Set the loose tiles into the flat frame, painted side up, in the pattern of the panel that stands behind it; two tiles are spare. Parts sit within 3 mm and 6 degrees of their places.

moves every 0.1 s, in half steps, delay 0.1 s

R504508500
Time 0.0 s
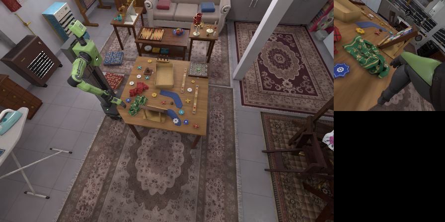C561 R354835457500600500598500479096t515488623i521606624m504606625r487607622e289727452

Rm500498500
Ri498500500m500481499r500489501
Ri496500500m500456485r500458494
Ri495500500m502445462r502437467
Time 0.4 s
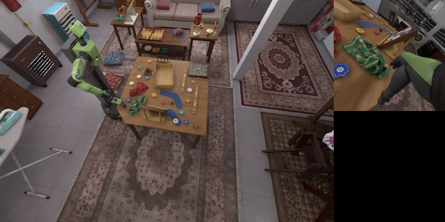C561 R354835456500600500598500479096t515488623i520606624m504594625r487600622e290727452

Rm502459456r503449447
Ri498500500m502482469r502477457
Rr501496479
Rm500499493r500499493
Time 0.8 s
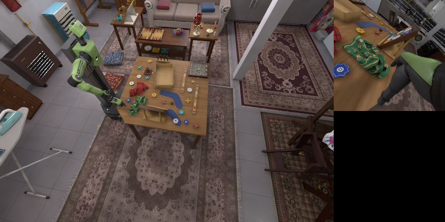C561 R354835456500600500598500479071t515488623i516604624m506544580r490540572e290727452

Rr500500495
hold
R502506500500502498500r500501498
R498506498502504496500
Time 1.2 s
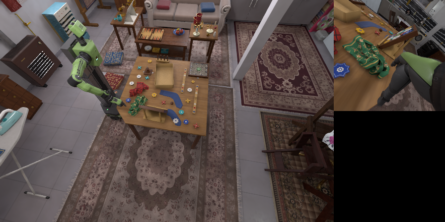C561 R354835456500600500598500479072t515488623i516605624m506543575r490540566e289727452

R496506494502506494500
R493508489504510494500
R491508489505512492500
R489508487507514490500
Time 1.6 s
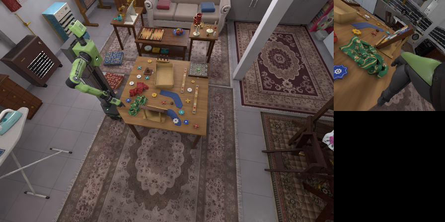C561 R352835455505600503596496472072t515488623i516605624m506543575r490540566e282731450

R487508489509516489500
R485512489509518487500
R487514491509520485500
R486516495511522485500
